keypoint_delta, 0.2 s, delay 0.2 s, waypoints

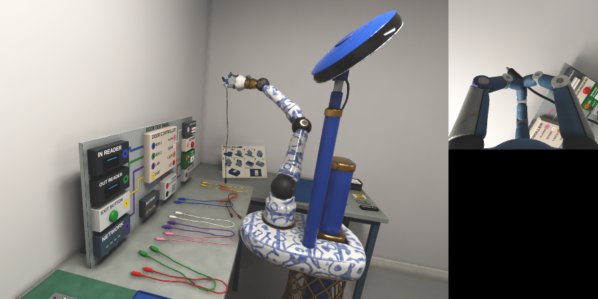R 1 -52 1504, -84 0 55, -1 100 -1, 0, tips 0 -8 131, 8 1 135, -8 2 134. Base. Camera 663, 2 24 97, 100 -8 0

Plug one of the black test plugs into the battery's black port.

R500500500500488500500512500t500513491i475489476m525489476 B500500500
